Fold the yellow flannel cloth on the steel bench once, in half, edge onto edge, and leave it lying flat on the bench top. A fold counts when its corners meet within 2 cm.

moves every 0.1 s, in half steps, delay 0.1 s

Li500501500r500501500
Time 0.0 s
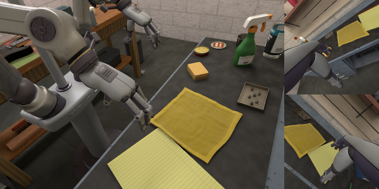C543 R479584326500600501590501456106t516488636i528615637m506616638r482616634 L489586424500600501410500543106t517512636i528385637m506384638r482384634

R503502503t500506501i499494501m500494500r501494500 L503502497t500494501i499506501m500506500r501506500
R505504509500502500500t500511501i499489501m500488500r501488500 L510504491500502500500t500489501i499511501m500512500r501512500
R512510517500504500500t500512501i499487500m500488500r501488500 L523508480500506500500t500488501i499513500m500512500r501512500
R519516527500504500500t500512500i499490500m500488500r501489500 L534512468500508500500t500488500i499511500m500512500r501512500
R529522537500506500500t500511500i499490500m500488500r501489500 L548518455500512500500t500489500i499510500m500512500r501512500
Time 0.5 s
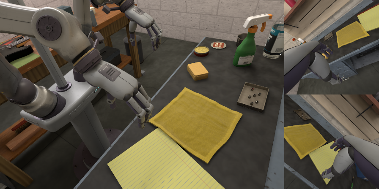C543 R481586329500600501589501454087t517500637i527602638m505604638r483604634 L493587421500600501411500546087t517500637i527398638m505396638r483396634

R531526545499510498500t500511500i499489500m500488500r501489500 L556520446497514499500t500489500i499512500m500512500r501512500
R534534548499510498500t500511500i499490500m500488500r501489500 L563526442497514499500t500489500i499511500m500512500r501512500
R535536550500510500500t500510500i499490500m500488500r501488500 L564528439499516498500t500490500i499511500m500512500r501512500
R534540548500510500500t500509500i499489500m500488500r501488500 L564532439499516498500t500491500i499512500m500512500r501512500
R531540545499510498500t500509500i499488500m500488500r501488500 L561532442497514499500t500491500i499512500m500512500r501512500
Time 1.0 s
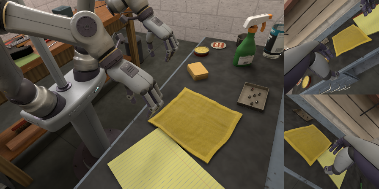C543 R490594341500600500585500447053t517516637i526586638m506585638r485586634 L509594405500600501418500558052t517484637i526415638m505416638r485416634

R531544543499510498500t500509500m500495500r500494500 L561536442497514499500t500491500i499506500m500505500r500506500
R528550539500510500500t500509500i499493500m500495500r501494500 L560542445499516498500t500495500m500502500r500504500
R523554532500510500500t500504499i500495499m500497499 L555546449499516498500t500492498i499508498m500504499
R521556527499510498500t501514496i499488497m500493498 L550552452497514499500t500498500i500503500m500503500
R514550518499508498500t500502500i500498500m500499500 L537552465497512497500t500496499i500503499m500501499
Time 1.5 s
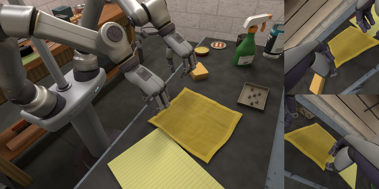C543 R498609352501600499578499438025t517530636i524571637m505573637r486574634 L526607389500600500429500570028t517471636i524429637m506426638r486425634

R508542512500506500500t501509498i500496499m500498499 L525550479499510498500t501485497i499507498m500504499
R502532506500504500500t499495502i500506501m500502501 L513536489499508498500t500499500i500499500m500501500
R501520502500504500500 L507526496t500497500i500501500m500502500
R500510500 L501514497t499507502i500495502m500498501
Li500497501
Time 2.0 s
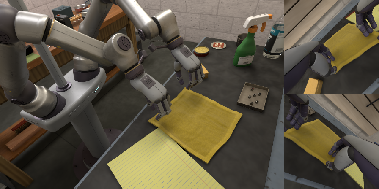C543 R499617354501600499576499434026t516530637i524573638m506573638r486574634 L530616386501600499433502574021t517466636i524430637m506428637r486425634

hold
R500500500 Lt500502500
hold
R499510498 L500510500
R498524494500502500500 L498526501
R498534492 L500534500500498500500
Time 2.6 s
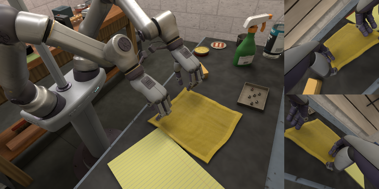C543 R499618354501600499575499434028t516529637i524574638m506573638r486574634 L529617386501600499433502574028t516471637i524427638m505426638r486425634

R499532496500502500500 L500530500
R499524498 L500522500
R500516500500502500500 L500514500
L500508500500498500500
Rr500502500
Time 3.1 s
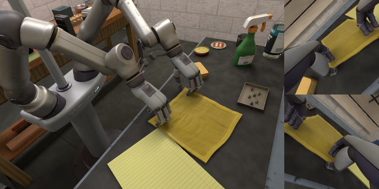C543 R499625353501600498574498433027t516529637i524574638m505573638r486573634 L529624386501600499432502574028t516471637i524427638m505426638r486425634

R498506501 L500502500
Rm500501501
Rt500501500 Li500501500m500501500r500501500
Rt500506500i500496500m500496500r500496500 Lt500495500i499505500m500505500r500505500
Rm500495500 Lr500505500
Rt500506500i500496500r500496500 Li499506500m500505500r500505500
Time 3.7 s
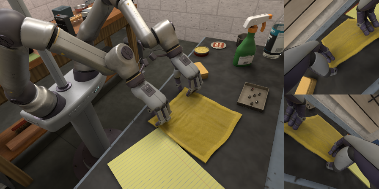C543 R499625353501600498574498433025t516531637i524573638m506572638r486573633 L529624386502600499432502573025t516470637i524428638m505428638r486427634

Rt500505499i500496500m500496500r500496500 Lt500496500i499506500m500505500r500506500
Rt500505499i500496500m500496500r500496500 Lt500496500i499506500m500505500r500505500
Rt500505500i500496500m500496501r500496500 Lt500496500i499506500m500505500r500506500
Ri500496500m500497501r500496500 Lt500496500i499506499m500505500r500506500
Rt500503500i500496500m500496500r500496500 Lt500496500i499507499m500505500r500506500
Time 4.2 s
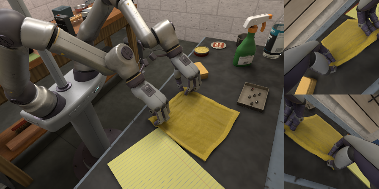C543 R499625353501600498574498433010t516539637i524567638m506565637r487566633 L529624385502600499432502573010t516463637i523437638m505436638r487436634

Rt500506500i500495500m500495500r500496500 Lt500495500i499506500m500504500r500506500
Ri500495500r500496500 Lt500495500i500505500m500504500r500506500
Rt500502499i499494500m500501500r500496500 Lt500494500i500506499m500504501r501506500
Rt500506498i500497499m500499500r500495500 Lt500493499m500504500
Rt502520493i499489496m500495498 Lt500495499m500505500
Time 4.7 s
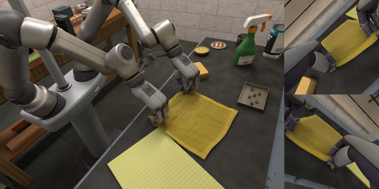C543 R499624353501600498574498433006t516540638i523564639m506560638r487559633 L529624385502600499432502573000t516460638i523444639m505443638r488445634

Rt503532487i499482492m500491496 Lt501488496i499507497m500503498
Rt504536483i498479491m500490495 Lt502474490i499514494m500506496
Rt504534483 Lt504463483i498521490m500510494
R499502503 L499500504t504461481i498523489m500511494
R498496507 L501494510t504463482
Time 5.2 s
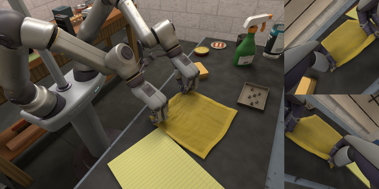C543 R499625353501600499574498433000t517545637i523562638m505560637r488556633 L529624385502600499432502573000t517457637i523446638m505444638r488447634

R497482518i498479490 L500480519
R499464528r500499500 L501462529
R500450532 L500450534
R502446531 L502448531
R502452525 L502454525
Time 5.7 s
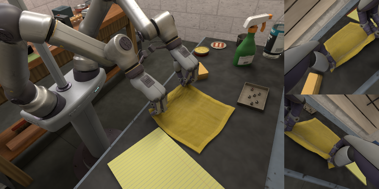C543 R498618358501600499574499433000t517546636i523562638m505560637r488555633 L529617391501600499432502573000t517456637i523447637m505443638r488447634

R503466516 L503466516
R502480506 L502480506
L501492502
hold
hold
